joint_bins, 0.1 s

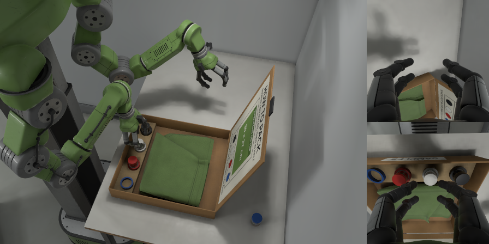R joints -64 -36 42 110 112 145 92, 234 24 108, 19 0 -98, -1 100 0, 41, tips 19 -28 146, 18 28 147, -18 28 147, -18 -28 147. L joints 21 -22 47 102 146 126 -68, 483 308 191, 47 -1 -88, 88 -11 47, 59, tips 19 38 147, 18 -37 146, -18 -37 147, -18 37 147. Torso joints 743. Base. Camera 575 -666 1220, -14 58 -80, 97 23 0

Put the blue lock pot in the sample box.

133 125 132 128 127 130 119 95 128 128 128 128 128 128 128 128 128 128 128 128 128 128 128 128 128 128 128 118 128 128 128 128 128 128 128 128 128 128 128 128 128 128 128 128
